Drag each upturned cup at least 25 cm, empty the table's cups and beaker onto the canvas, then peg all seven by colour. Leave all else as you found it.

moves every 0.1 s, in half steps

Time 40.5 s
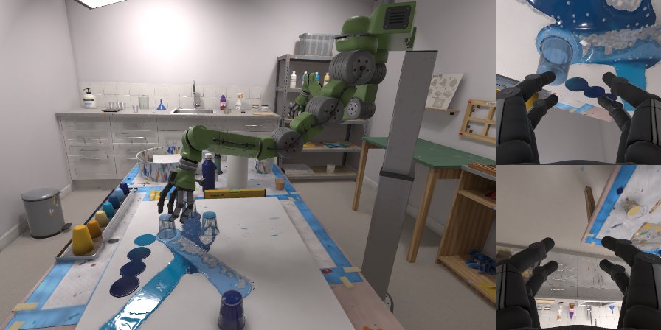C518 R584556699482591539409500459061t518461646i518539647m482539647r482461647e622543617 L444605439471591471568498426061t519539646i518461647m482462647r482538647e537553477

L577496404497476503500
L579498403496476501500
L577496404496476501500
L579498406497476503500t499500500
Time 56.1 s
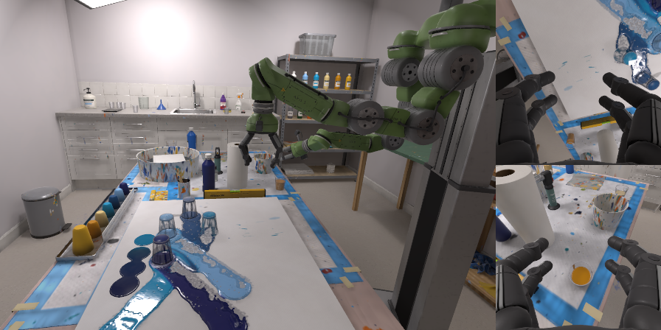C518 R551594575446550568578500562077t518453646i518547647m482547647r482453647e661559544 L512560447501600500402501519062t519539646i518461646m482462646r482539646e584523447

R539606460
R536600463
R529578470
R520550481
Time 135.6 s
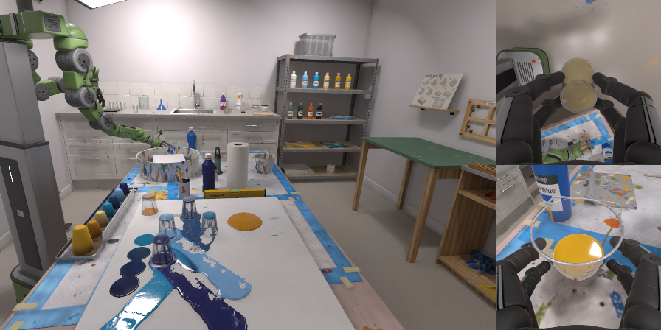C518 R370625710576550541548500412084t518450647i518550647m482549647r482450646e303562616 L227561751500600500537500593034t518525646i518475646m482477646r482523647e213519678

hold
hold
hold
Rt500503500i500497500m500498500r500503500
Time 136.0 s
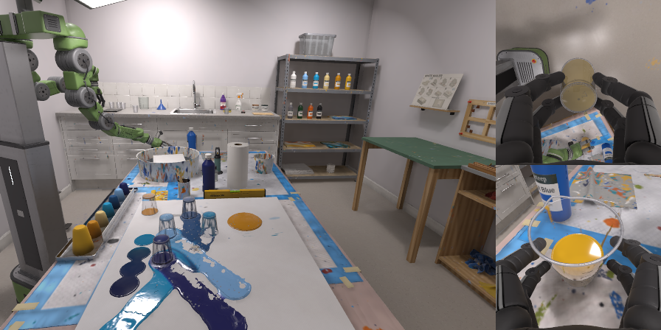C518 R371626710576551541548500412084t518450647i518550647m482549647r482450646e303562616 L227561751500600500537500593034t518525646i518475646m482477646r482523647e213519678

Rt500505500i500495500m500495500r500505500
Rt500505500i500495500r500506500
Ri500495500m500495500r500505500
Ri500495500m500495500r500505500
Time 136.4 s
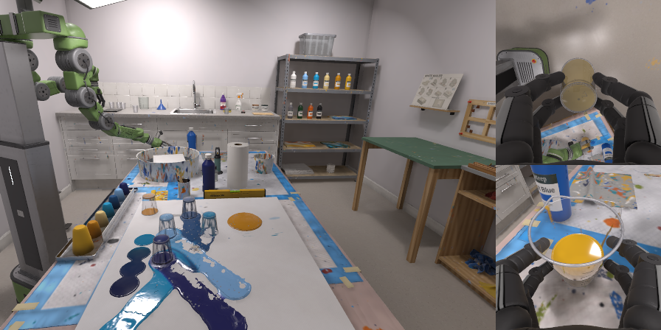C518 R371626710576551541548500412073t518455647i518544647m482544647r482456646e303562616 L227561751500600500537500593034t518525646i518475646m482477646r482523647e213519678

Rt500501500i500495500m500495500r500505500
Rt500503500i500495500m500495500r500505500
Rt500505500i500495500m500495500r500505500
Rt500505500i500495500m500495500r500501500
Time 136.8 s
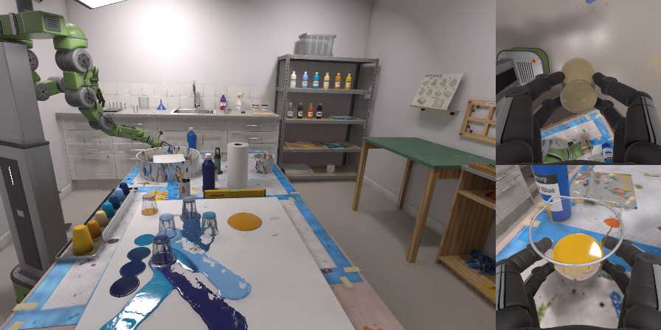C518 R370626710576551541548500412064t518459647i518539647m482539647r482460646e303562616 L227561751500600500537500593034t518525646i518475646m482477646r482523647e213519678

Rt500505500i500495500m500495500
Rt500501500i500501500m500500499r500499500
Rt500503499i500495499m500495499r500507499
Rt500508499i500490499m500490499r500513499
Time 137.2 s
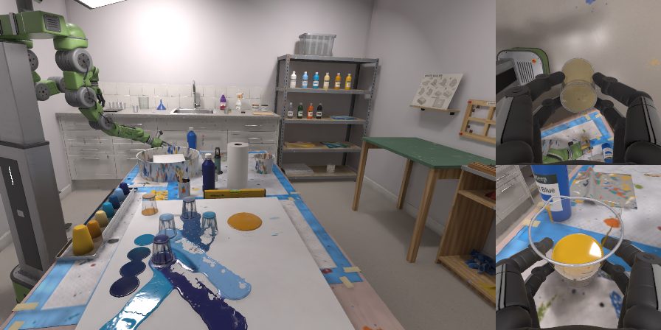C518 R371626710576551541548500412061t518460646i518538646m482538646r482461646e303562616 L227561751500600500537500593034t518525646i518475646m482477646r482523647e213519678

Rt500511499i500485498m500486498r500516498
Rm500486498
R499488499t500509499
R499474499m500486498
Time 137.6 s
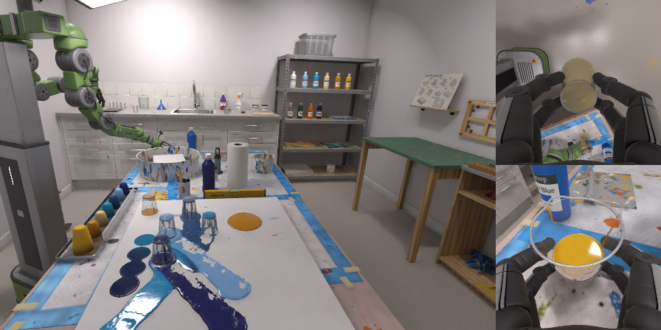C518 R370625710576551541548500412059t518462647i518537646m482537646r482462646e303562616 L227561751500600500537500593034t518525646i518475646m482477646r482523647e213519678

R500448500501500499500
R499428499
R497410497501500499500
R494402494
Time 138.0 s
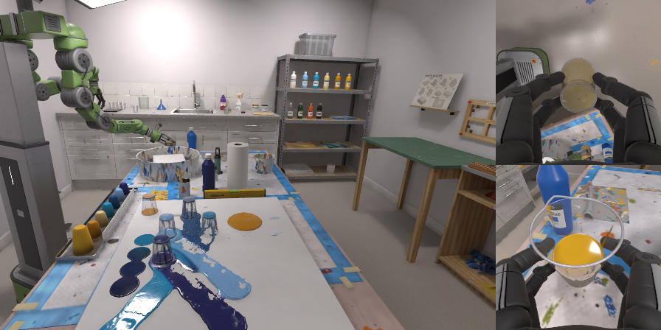C518 R370610710576550542548500412058t518462647i518537646m482537646r482462646e302561612 L227561751500600500537500593034t518525646i518475646m482477646r482523647e213519678

R493396493
R493394490
R492392488
R490390487
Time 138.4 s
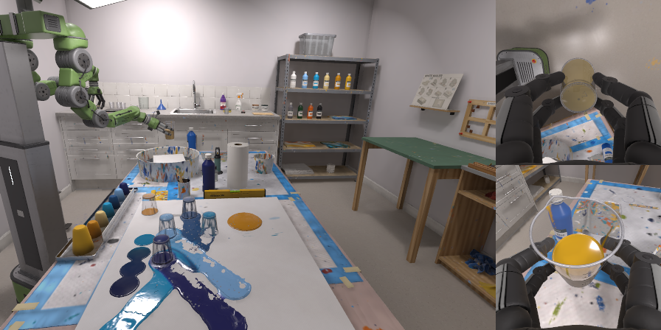C518 R368588708576550542548500412058t518462647i518537646m482537646r482462646e301558607 L227561751500600500537500593034t518525646i518475646m482477646r482523647e213519678

R488390484
R486390483
R486390483
R485394481
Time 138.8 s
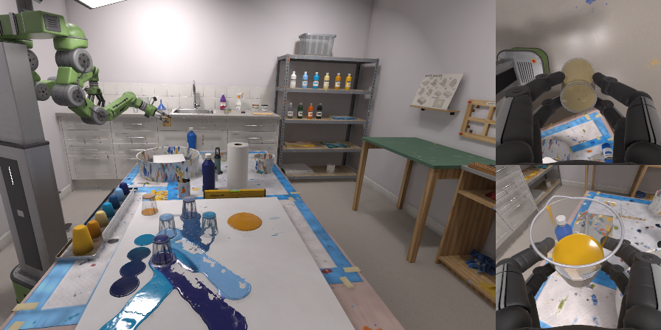C518 R366566705576550542548501412058t518462647i518537646m482537646r482462646e300553606 L227561751500600500537500593034t518525646i518475646m482477646r482523647e213519678

R481404477
R479422473
R486452480
R495480491
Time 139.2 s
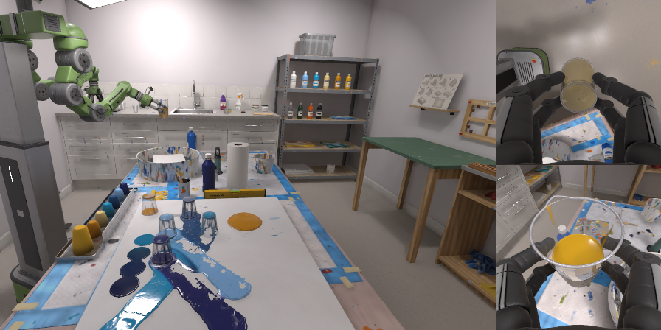C518 R362553701576550542548500412058t518462647i518537646m482537646r482462646e299550604 L227561751500600500537500593034t518525646i518475646m482477646r482523647e213519678

R499496499500502500500
hold
hold
hold
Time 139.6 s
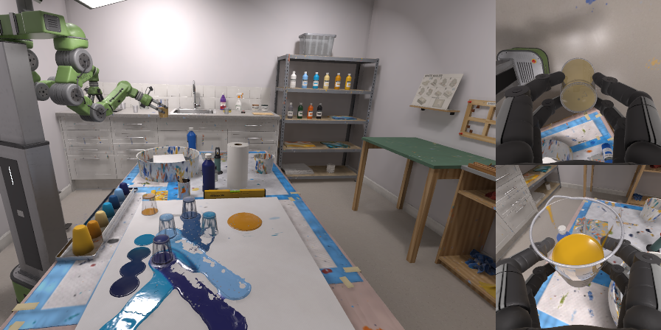C518 R362553701576550541548500412058t518462647i518537646m482537646r482462646e299550605 L227561751500600500537500593034t518525646i518475646m482477646r482523647e213519678

B496496493
B490489480
R502498493 B482481464
B475474450
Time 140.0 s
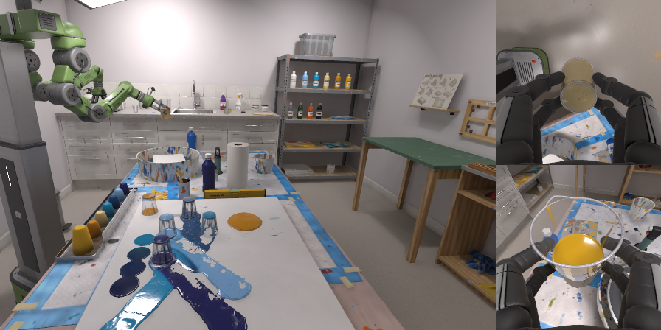C518 R372553687579550535541500409058t518462647i518536646m482537646r482462646e302550597 L240561747501600499544501590034t518525646i518475646m482477646r482523647e220519674

B468467439
B463463431
B460461425
B459460423
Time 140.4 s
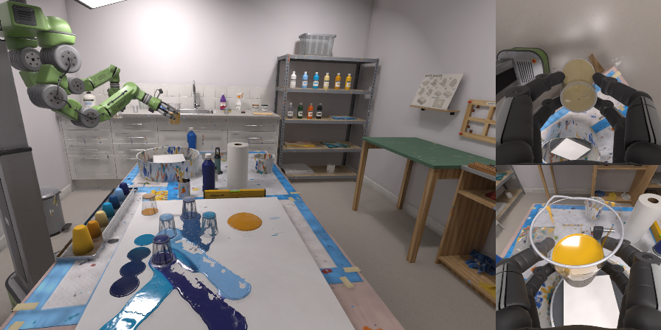C518 R398553637584550519522501402058t518462647i518537646m482537646r482462646e310550566 L281560722500600500561500579034t518525646i518475646m482477646r482523647e244519658

B459461424
B462463428
B466467435
B472471445
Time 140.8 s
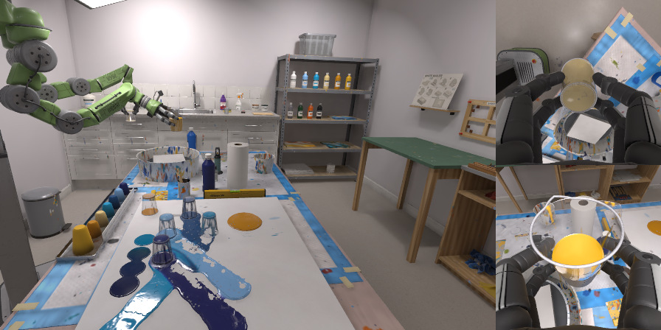C518 R412553585586550502502501400058t518462647i518537646m482537646r482462646e312550532 L314560691500600500575500566034t518525646i518475646m482477646r482523647e267519636

B478477458
B486485473
B494493487
B500495493
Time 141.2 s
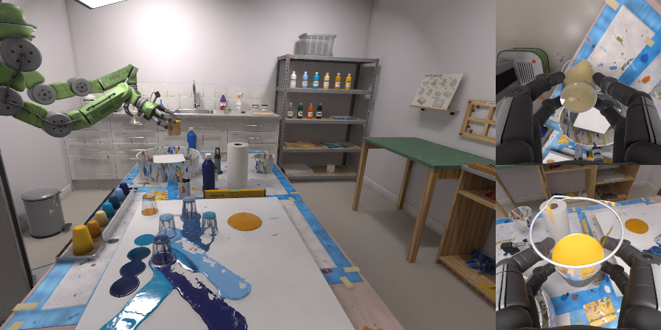C518 R415553566586550497496501400058t518462647i518536646m482537646r482462646e311550517 L324560679500600500580500560034t518525646i518475646m482477646r482523647e275519625

B503488488
B504476477
B504464467
B505455458
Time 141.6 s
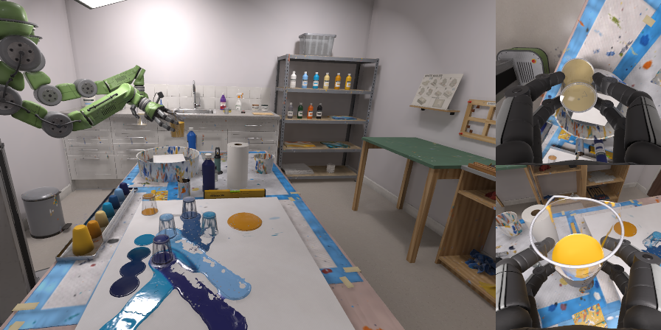C518 R424553550586550490488500401058t518462647i518536646m482537646r482462646e316550508 L341561669500600499584500554034t518525646i518475646m482477646r482523647e286519617

B505447450
R499498490501500499500 B506441444
B506437441
B507436439
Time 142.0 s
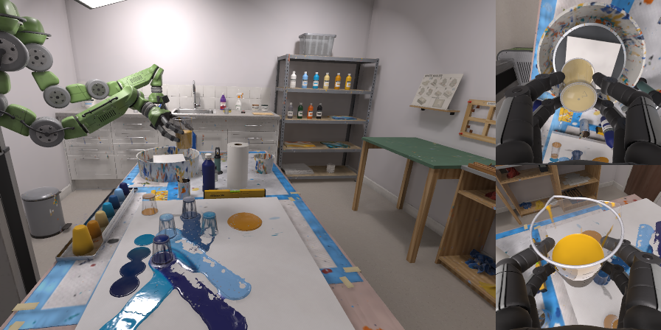C518 R441553502583550476472501404058t518462647i518536646m482537646r482462646e326550481 L379561632500600500592500540034t518525646i518475646m482477646r482523647e314519593

B506436438
R497496497 B506437439
B506440443
B506446449
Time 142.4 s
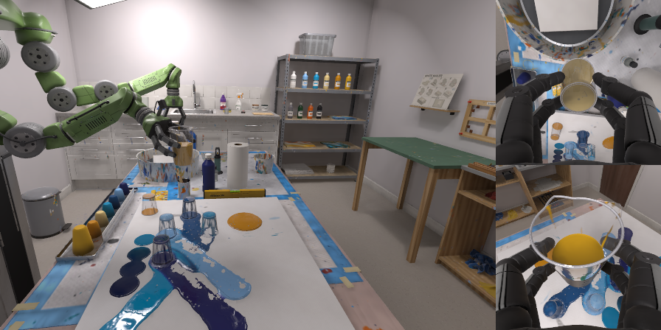C518 R450553451578550463456501410058t518462647i518536646m482537646r482462646e334550449 L411560590499600500597501524034t518525646i518475646m482477646r482523647e341519562

B505452455
B505461462
B504471472
Lt500493498i500509498 B502482482
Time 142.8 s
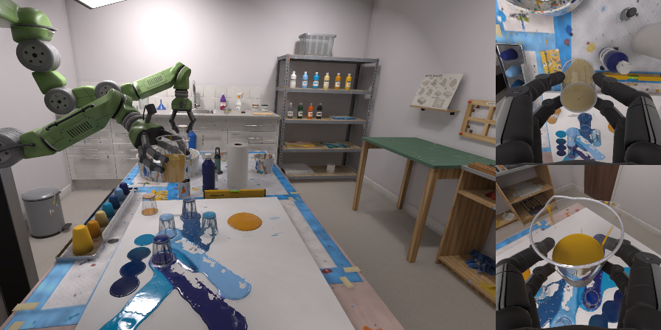C518 R451553420574550455448501415058t518462647i518536646m482537646r482462646e335550428 L426560562499600500599501514034t518525646i518475646m482477646r482523647e355519540

hold
hold
hold
hold
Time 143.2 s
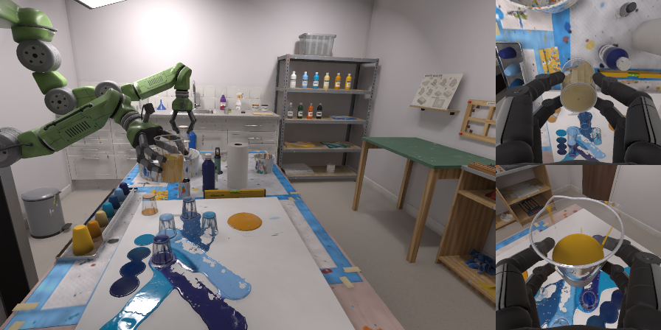C518 R450553420574549454447500415058t518462647i518536646m482537646r482462646e335550426 L427561562500600500599500514034t518525646i518475646m482477646r482523647e357519537

hold
hold
hold
hold
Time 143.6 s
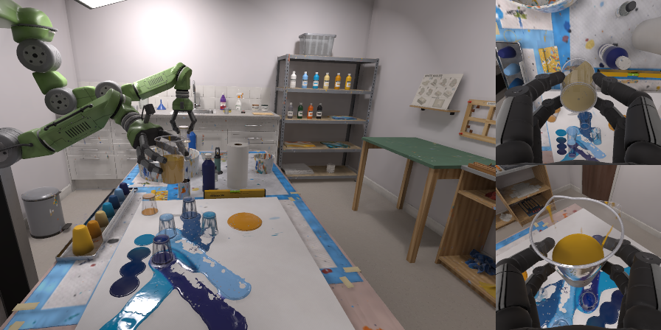C518 R451553418574550454447501415058t518462647i518536646m482537646r482462646e336550426 L427561561500600500599500514034t518525646i518475646m482477646r482523647e357519537

hold
hold
hold
hold
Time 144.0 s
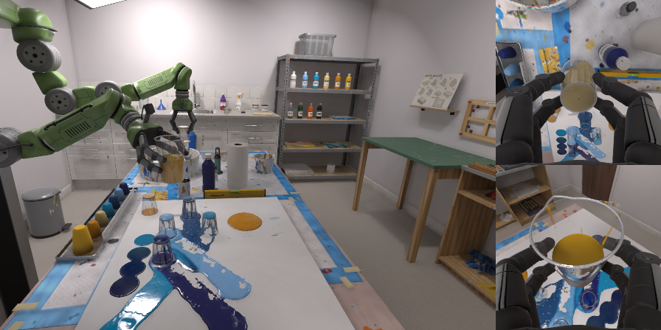C518 R451553419574550454447500415058t518462647i518536646m482537646r482462646e335550426 L427561562500600500599500514034t518525646i518475646m482477646r482523647e357519537

hold
hold
hold
hold
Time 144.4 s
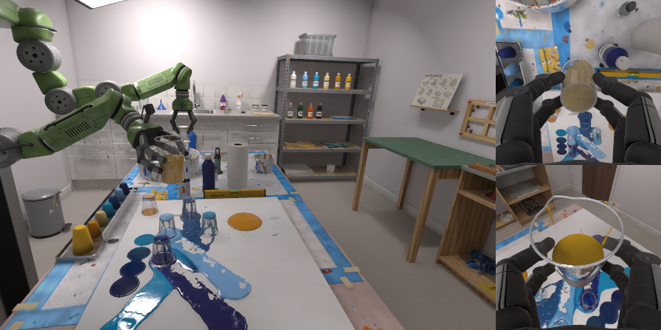C518 R451553419574550454447500415058t518462647i518536646m482537646r482462646e336550426 L427561562500600500599500514034t518525646i518475646m482477646r482523647e357519537

hold
hold
R501504513500498500500
R506512530500496503500
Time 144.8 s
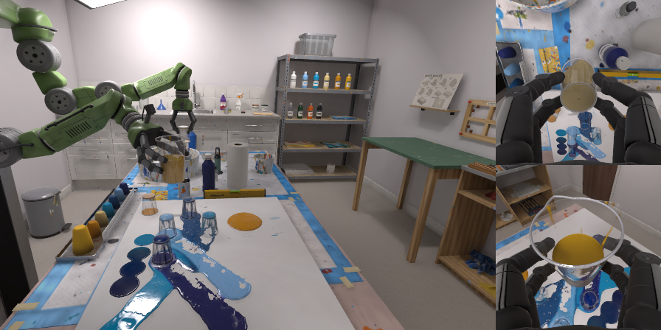C518 R451554421574550455448500415058t518462647i518536646m482537646r482462646e336550426 L427561562500600500599500514034t518525646i518475646m482477646r482523647e357519537

R513524557500494506500
R518532582498490507500
R522538598500488508500
R523540602500488508500
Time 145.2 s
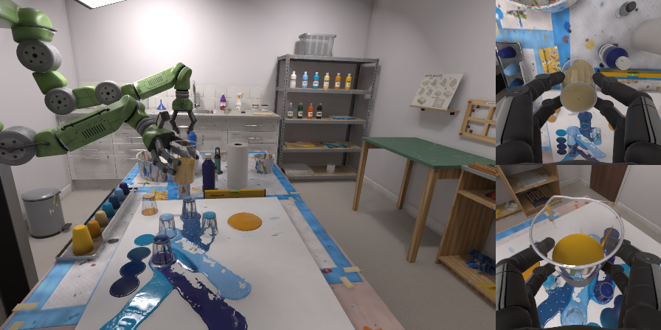C518 R456561438574554459453497412058t518462647i518536646m482537646r482462646e341549431 L427561562500600500599500514034t518525646i518475646m482477646r482523647e357519537

R523542602500488508500
R522542598498486510500
R521538585497482514500
R517536573494478517500
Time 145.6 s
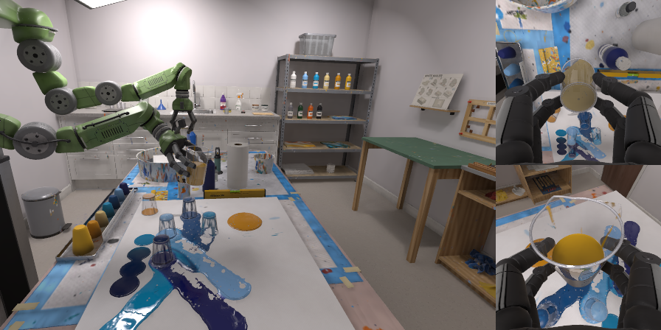C518 R461570457573559465463491408058t518462647i518536646m482537646r482462646e349547439 L427561562500600500599500514034t518525646i518475646m482477646r482523647e357519537

R513534557492476521500
R509530544490472524500
R506526527485468528500
R504524513484466532500
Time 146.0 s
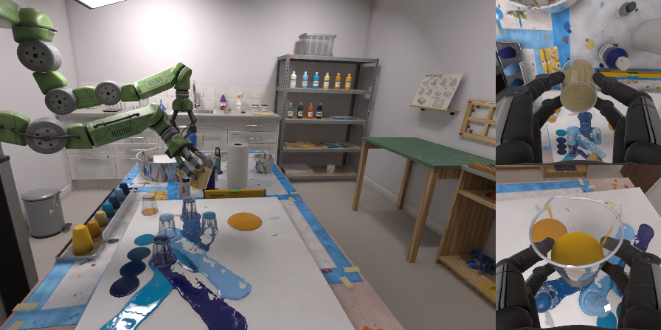C518 R463577466567569473485477404058t518462647i518536646m482536646r482462646e354544443 L427561562500600500599500514034t518525646i518475646m482477646r482523647e357519537

R501524504482464534500t500510498i500485497m500484497r500516497
R500522500481462535500
R500520497479462533500
R502518496479464531500
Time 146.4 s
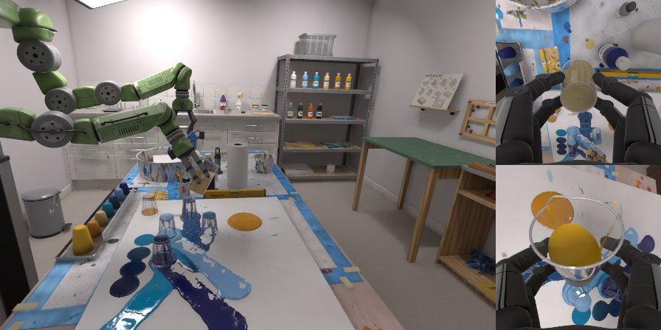C518 R463583466555580478518463409058t518462646i518536646m482536646r482462646e360539443 L427561562500600500599500514034t518525646i518475646m482477646r482523647e357519537

R504516496480464528500
R507510493478466524500
R510506493477466516500
R513504493477466511500
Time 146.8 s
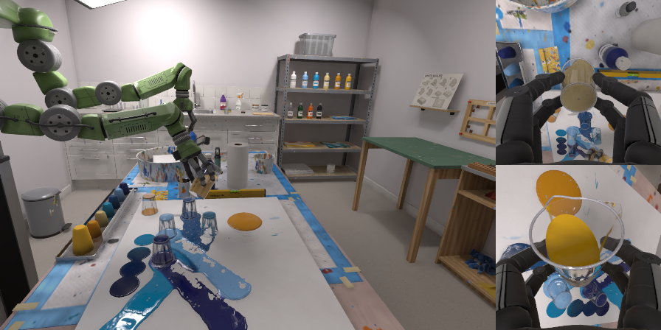C518 R465586466548585478545454423058t519462646i518536646m482536646r482462646e365535444 L427561562500600500599500514034t518525646i518475646m482477646r482523647e357519537

R514500492479466507500
R516496490479468504500
R517496489479468504500
R517498489476468504500
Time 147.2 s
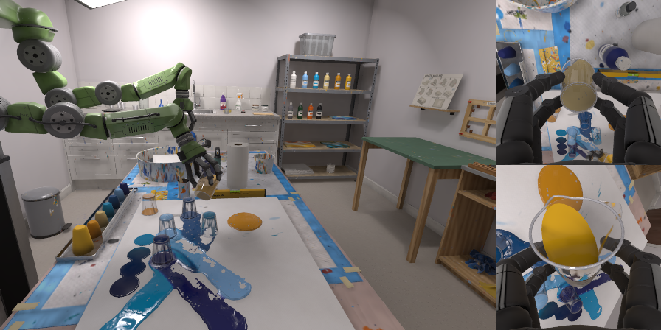C518 R469586464550583476563446444058t519462646i518536646m482536646r482462646e367533445 L427561562500600500599500514034t518525646i518475646m482477646r482523647e357519537

R517498489476466504500
R517496492477466502500
R516496493477468502500
R513496496476472498500
